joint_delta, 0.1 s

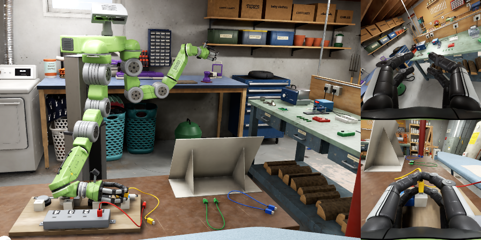R joints 81 1 48 18 122 -121 12, 380 -523 82, 93 34 -10, 35 -93 9, 0, tips 19 -3 146, 18 6 146, -18 10 146, -18 -11 145. L joints 40 5 79 67 139 81 -133, 494 646 584, 54 83 -10, 71 -52 -47, 29, tips 18 23 147, 18 -23 146, -18 -23 146, -18 23 146. Torso joints 764. Base. Camera 915 -1626 726, -26 93 -26, 96 28 4

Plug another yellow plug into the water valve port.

R502510486495488503495501t499531477i500459469m500459471r500540471 L494501503499493504499500 T499 B500500500
